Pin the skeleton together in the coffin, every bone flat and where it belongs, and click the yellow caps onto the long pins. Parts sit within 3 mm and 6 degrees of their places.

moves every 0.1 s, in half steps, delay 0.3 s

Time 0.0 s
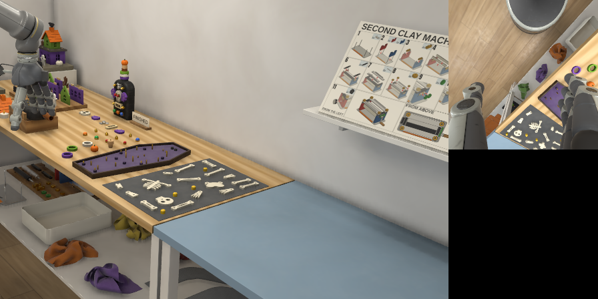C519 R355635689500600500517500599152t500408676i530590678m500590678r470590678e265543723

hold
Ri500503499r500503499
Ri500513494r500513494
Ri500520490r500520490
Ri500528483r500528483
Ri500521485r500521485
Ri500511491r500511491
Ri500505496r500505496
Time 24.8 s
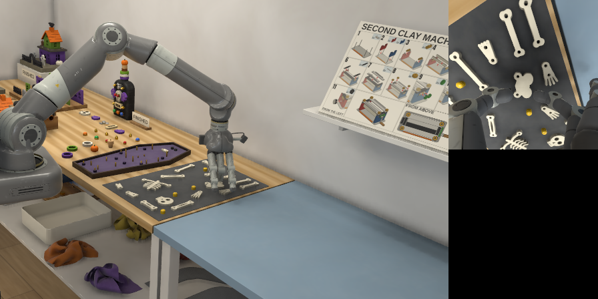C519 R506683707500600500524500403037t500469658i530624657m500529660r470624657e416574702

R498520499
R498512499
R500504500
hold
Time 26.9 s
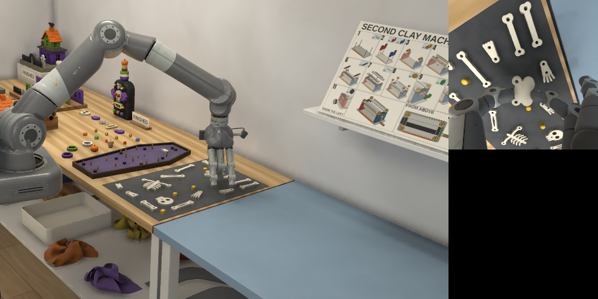C519 R506678707500600500524500403028t500472658i530611667m500523660r470611667e414571701

R494486504500496500500
R481472511502486501500
R453470528502464501500
R422478544500442500500
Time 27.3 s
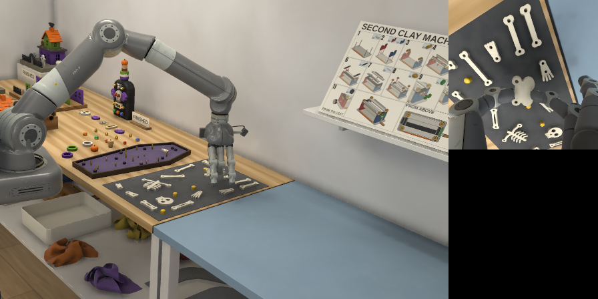C519 R505676707500600499525500403028t500472658i530611667m500523660r470611667e414570700

R403488557498428499500
R396496560500420500500
R395500562499420502500
R394500561499420502500
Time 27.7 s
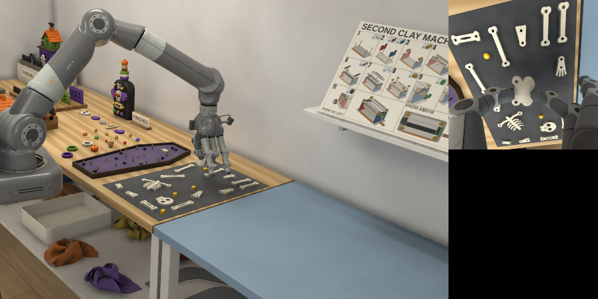C519 R493671714500600500555500417028t500472658i530611667m500523660r470611667e406563698

R394498561499420502500
R395498559499420502500e452474485
R395500562499420502500
R395500562501422503500
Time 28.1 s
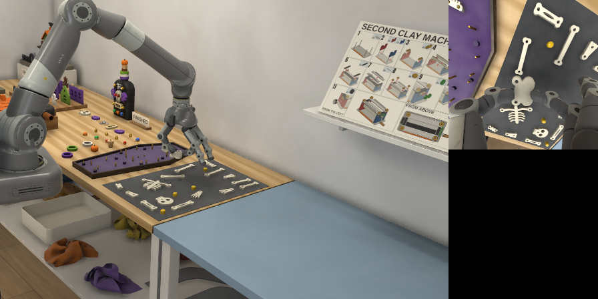C519 R466671730501600500596499473028t500472658i530611667m500523660r470611667e390552692

R396500560501422503500
R399504559500424500500
R412522552500434500500
R431538539501448503500
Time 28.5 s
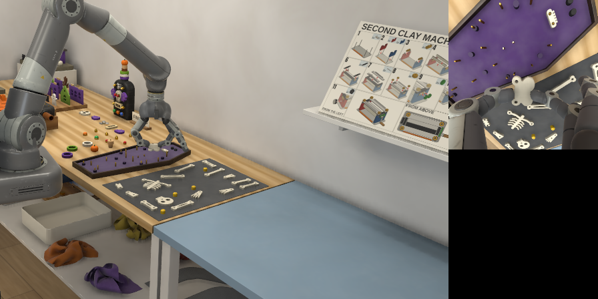C519 R443671743500600500594500534028t500472658i530611667m500523660r470611667e381547689

R461542521501470503500
R485534508499490502500
R497520501
R503510499
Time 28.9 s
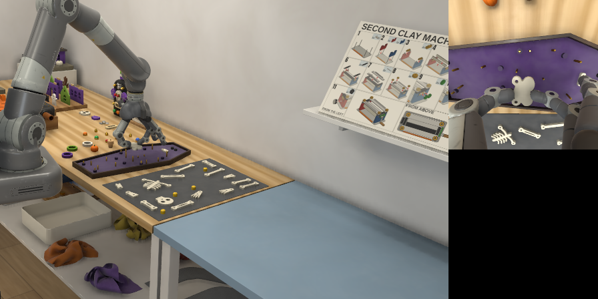C519 R428677752500600500574500567028t500472658i530611667m500523660r470611667e379547690

hold
R500500500503500499500
R500500500
R500500500500500500500
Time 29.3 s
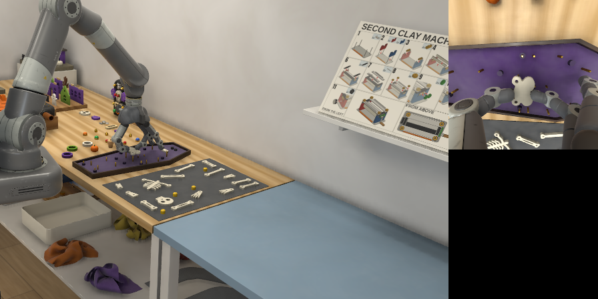C519 R427681752500600499573501569028t500472658i530611667m500523660r470611667e380549693

hold
R500500500
hold
hold
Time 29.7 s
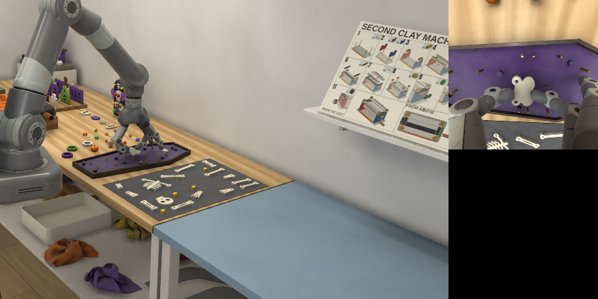C519 R427681753500600500573500569028t500472658i530611667m500523660r470611667e380549693

hold
R501502498
R501506498
R498508499
R498508499
R500508500
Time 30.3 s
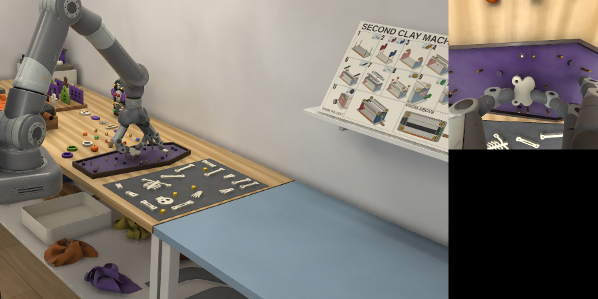C519 R427682752500600500573500569028t500472658i530611667m500523660r470611667e380549693

R500512500
R500514500
R500512500
R500512500
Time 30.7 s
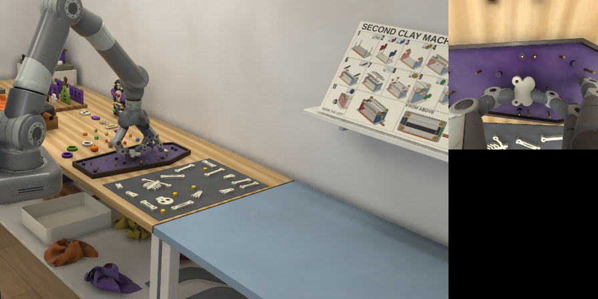C519 R427684752500600500573500569028t500472658i530611667m500524660r470611667e380549694

R500512500
R500508500
R500504500
hold
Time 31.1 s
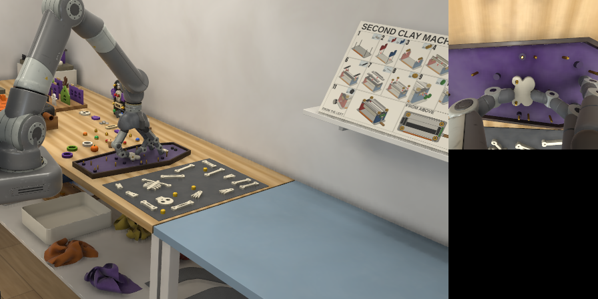C519 R427687752500600500573500569028t500472658i530611667m500524660r470611667e381551696

hold
Rt500501500
R500498500m500499500
Rt500499500m500501500
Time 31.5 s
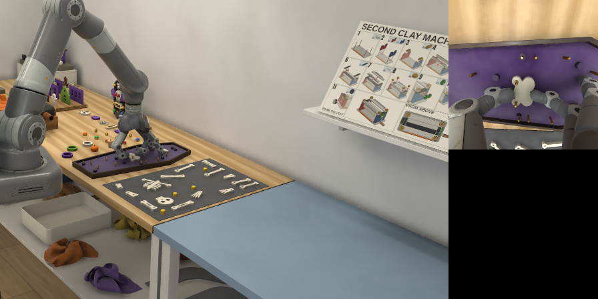C519 R427687752500600500573500569028t500472658i530611667m500523660r470611667e381551696

R500496500t500498500m500503500
Rt500496500m500504500
Rt500497500i500506496m500504500r500506496
Ri500509493m500503500r500509493
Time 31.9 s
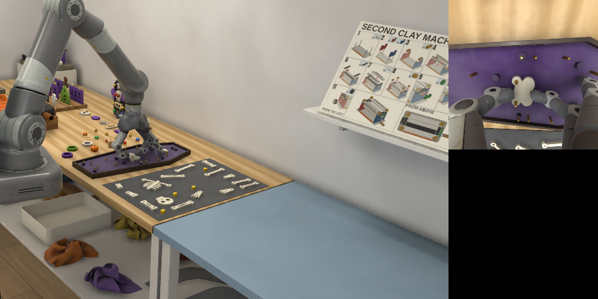C519 R427687752500600500573500569028t500472658i530611667m500524660r470611667e381551696

Ri500510493r500510493
R500498500i500508494r500508494
R500484500i500505496r500505496
R504468500t500506500i500503497m500496500r500503497
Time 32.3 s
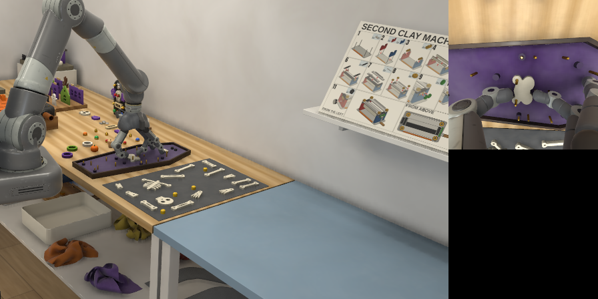C519 R427687752500600500573500569036t500469658i530619662m500528660r470619662e381551696

R531452500m500495500
R564448503m500495500
R596464505500502500500t500503500m500495500
R614486505t500502500m500495500
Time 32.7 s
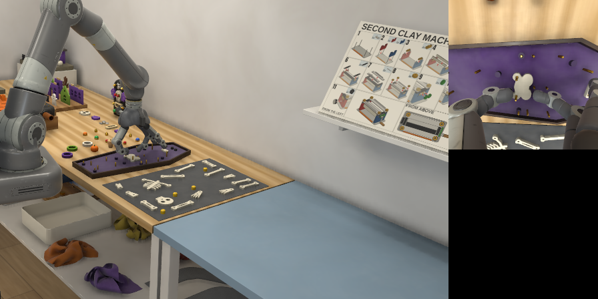C519 R430680753500600500572500569030t500472658i530624657m500526660r470624657e381549693

R623498505500502500500t500503500m500496500
R623500505500502500500t500503500m500497500
R620500506500502500500t500504500
R620500506501502498500t500501499i500499501m500497499r500499501e563554531
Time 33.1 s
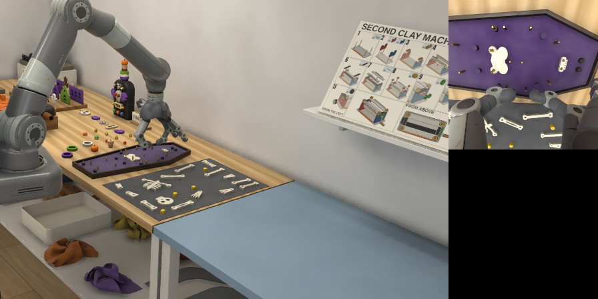C519 R454675754500600500573500568021t500475658i530624657m500520660r470624657e391555697

R620502506501502498500t500502499i500501500m500499500r500501500
R617506507501502498500t500501499i500499501m500497499r500499501
R607516504501502498500t500501500i500500501m500501500r500500501
R586526503t500501500
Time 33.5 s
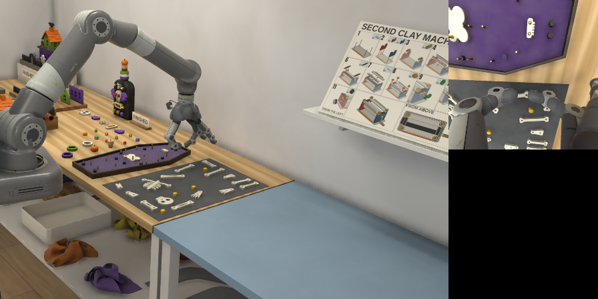C519 R477675755499600500574501567017t500478658i530624657m500518660r470624657e402563702

R550530503
R519530503
R504520502
R500510500
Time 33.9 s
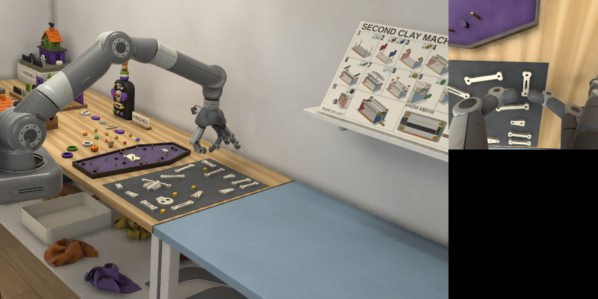C519 R499680756499600499575501566016t500479658i530624657m500518660r470624657e419581707

hold
hold
hold
R498510499
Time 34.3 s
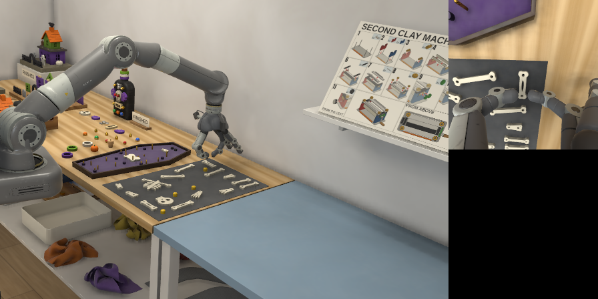C519 R500683756500600500575500566016t500479658i530624657m500518660r470624657e420582707

R498520499
R500526500
R500524500
R500518500
R500512500
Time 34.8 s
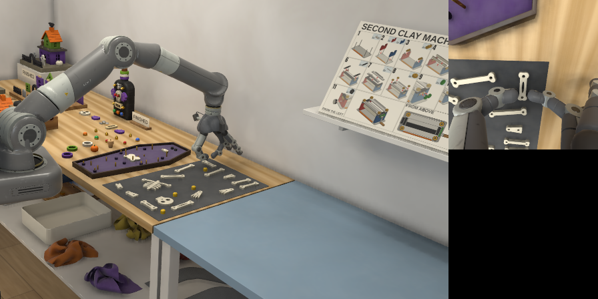C519 R499686756500600500575500566016t500479658i530624657m500518660r470624657e421583708

R500506500
hold
hold
Rt500505500m500495500
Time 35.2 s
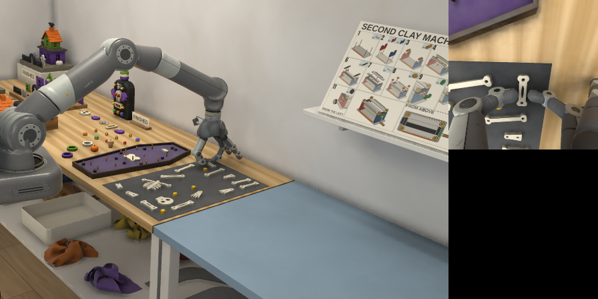C519 R499690756500600500575500566016t500479658i530624657m500518660r470624657e421584708

hold
Rt500505500
Rt500504500m500495500
Rt500499500m500499500
Rt500500499i500496504m500497498r500496504
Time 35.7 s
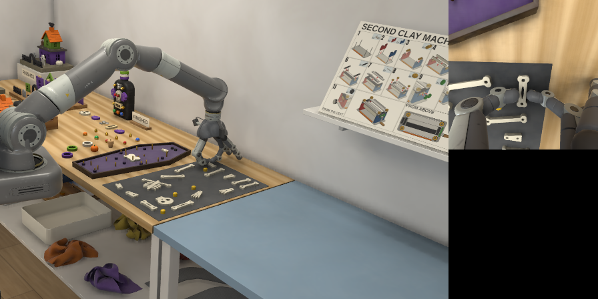C519 R499690756500600500575500566010t500482658i530624657m500515660r470624657e421584708

R500496500i500493506r500493506
R500488500t500502498i500493506m500496498r500493506
R500474500m500497499
R500458500t500503499i500496503r500496503
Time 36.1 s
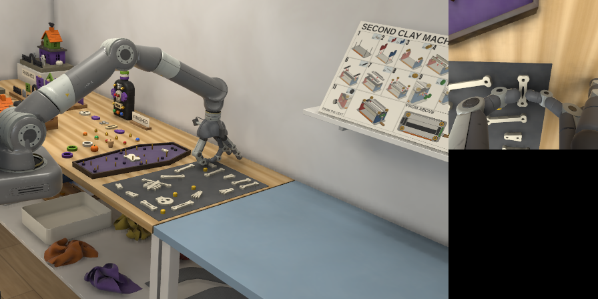C519 R499690756500600500575500566008t500483658i530624658m500514660r470624658e421584708

R500450500
R500452500i500497502r500497502
R500468500500502500500i500497502r500497502
R500486500
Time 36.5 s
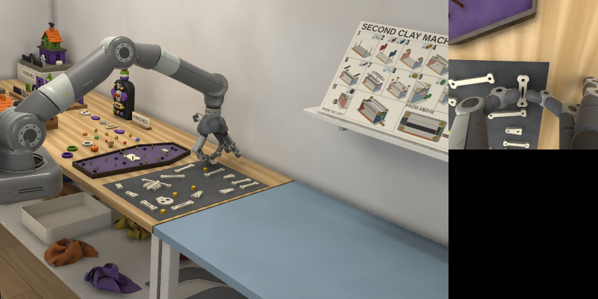C519 R499683756500600500575500566008t500483658i530616664m500514660r470616664e420581707

Ri500497502m500496498r500497502
hold
hold
R493486501500504500500
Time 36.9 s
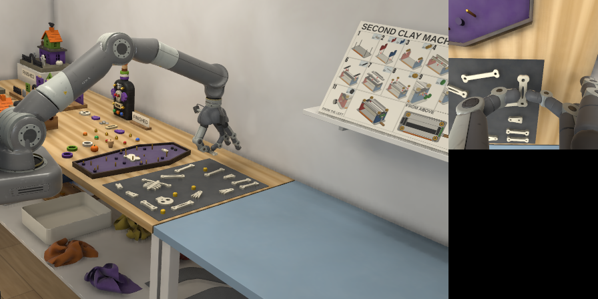C519 R499677756500600500575500566008t500483658i530613667m500514660r470613667e419580706

R479472503500512500500
R443470512500532500500
R407478521500550500500
R387488524500562500500
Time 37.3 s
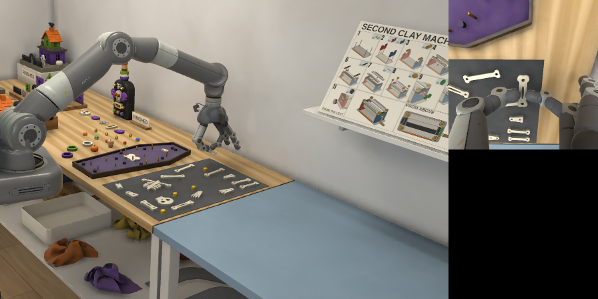C519 R497674756500600500578500562008t500483658i530611667m500514660r470611667e417577706

R380494525499568502500
R378498524499570502500
R377500526500570500500
R378500526499568502500e413470508
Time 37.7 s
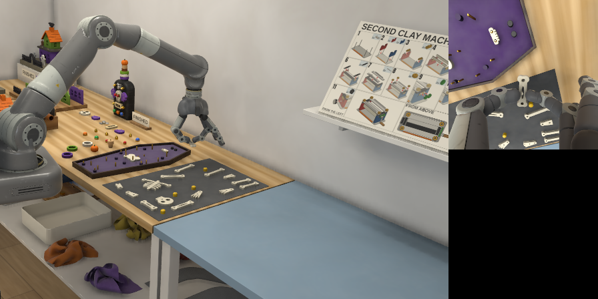C519 R478671761500600501596499528008t500483658i530611667m500514660r470611667e404568707

R380500525499568502500
R380502525497568501500
R381506523499568502500
R401526520500556500500
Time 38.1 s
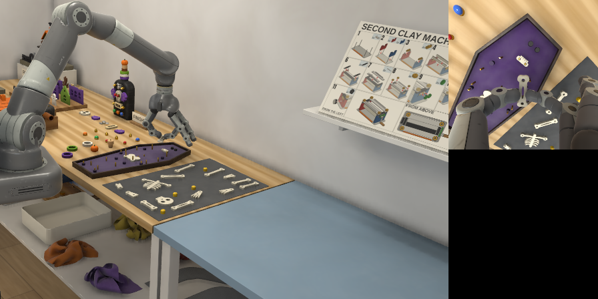C519 R450671766500600501597500475008t500483658i530611667m500514660r470611667e385559708

R425546516499542502500
R460548509499524502500
R487538503
R500522500500502500500
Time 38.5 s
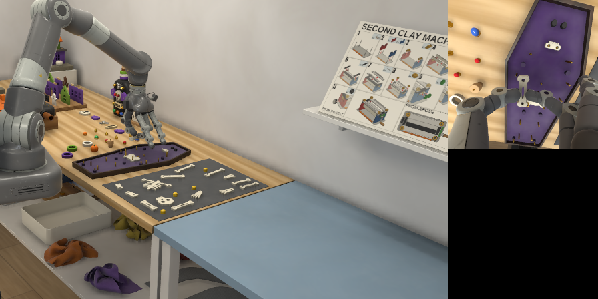C519 R427675771501600500576500434008t500483658i530611667m500514660r470611667e369556708

R500510500
R500502500
hold
hold
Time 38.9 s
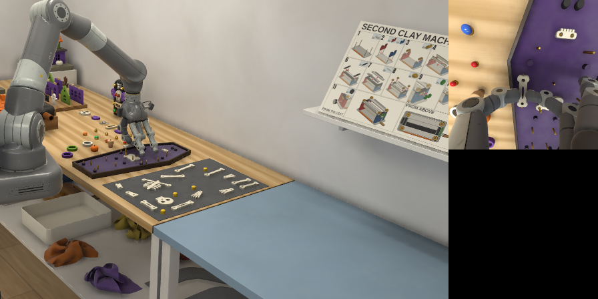C519 R423683772500600500570500429008t500483658i530611668m500514660r470611668e366559712

R500500500
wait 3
R500502500
R500506500
R500508500
R500508500
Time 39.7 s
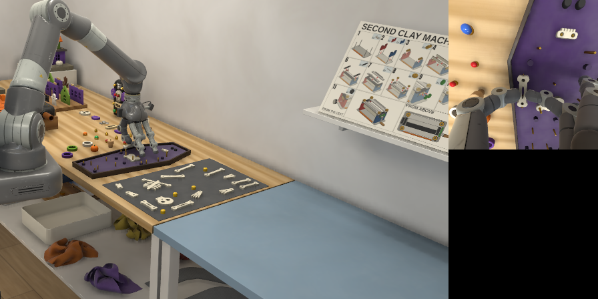C519 R423683772500600500570500429008t500483658i530611668m500514660r470611668e366559712

R500510500
R500512500
R500512500
R500512500
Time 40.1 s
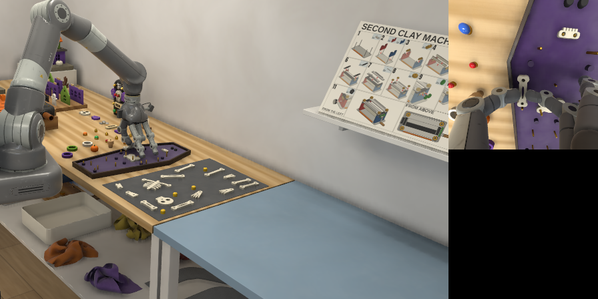C519 R423684772500600500570500429008t500483658i530611668m500514660r470611668e367560713

R500510500
hold
hold
Rt500501500m500498499
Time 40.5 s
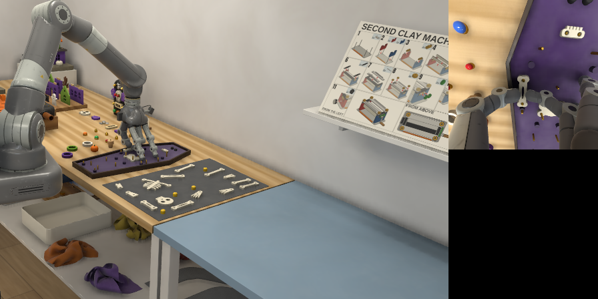C519 R423687772500600500570500429008t500483658i530611668m500514660r470611668e367561714

R499498497t500500501m500499500
Rt500498500m500502500
R500496500t500497500m500503500
hold
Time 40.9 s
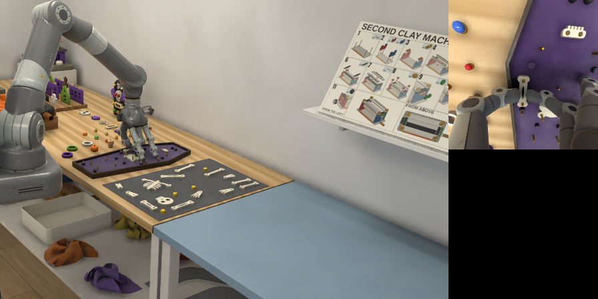C519 R423687772500600500570500429008t500483658i530611668m500514660r470611668e367560714

Ri500506496m500502500r500506496
Ri500510493r500510493
Ri500510492r500510492
R500498500i500507494r500507494
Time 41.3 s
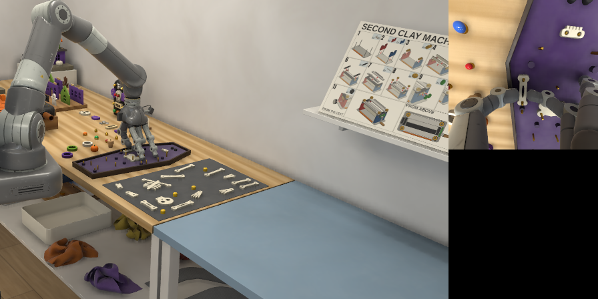C519 R423687772500600500570500429013t500480658i530612667m500517660r470612667e367560714

R500484500
R502468496500502500500t500499500i500503497m500501500r500503497
R519454476500506500500
R539448453500512500500
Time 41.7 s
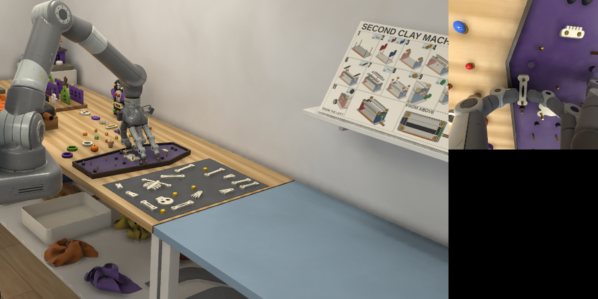C519 R423686772500600500570500429014t500480658i530622659m500517660r470622659e367560714

R560462429500520500500
R571484415499524502500
R576498410499524502500
R579500410500524500500
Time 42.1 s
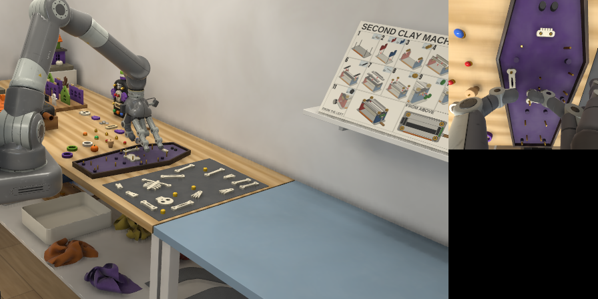C519 R429676765501600500565500424015t500479658i530624657m500518661r470624657e367556708

R577498409500524500500
R576500410500524500500
R577502409498526499500
R574506410498524499500e536510500
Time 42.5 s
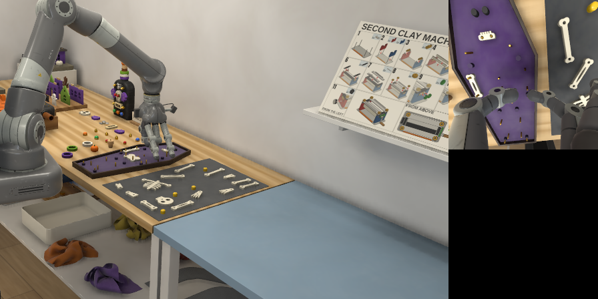C519 R446675745500600500550501413015t500479658i530624657m500518661r470624657e374553702

R565516423500520500500
R553526439500516500500
R531530464498510499500
R511528487
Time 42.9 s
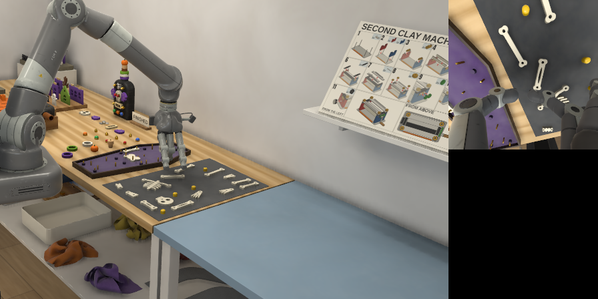C519 R463676725500600500533501405015t500479658i530624657m500518661r470624657e382553700

R501520498
R500510500
hold
hold
